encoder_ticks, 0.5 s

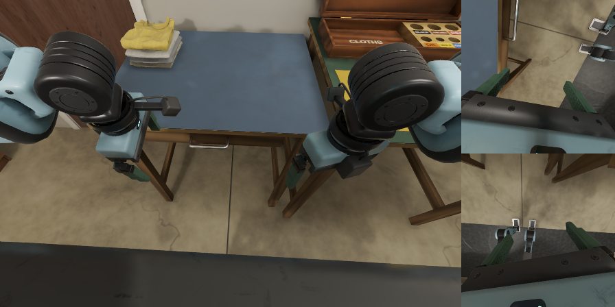R joints 115 44 -80 130 90 -97 68, 388 -161 879, -1 0 -100, 30 -95 0, 108. L joints 116 49 -82 130 81 -94 -10, 428 190 880, 16 1 -99, -99 -1 -16, 110. Torso joints 343. Base. Head 3 57. Camera 205 4 1230, 54 3 -84, 5 -100 0
3354,2548,1138,3522,3073,939,2820,108,3368,2610,1120,3526,2968,975,1936,110,343,0,0,2048,2082,2699

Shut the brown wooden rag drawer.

done
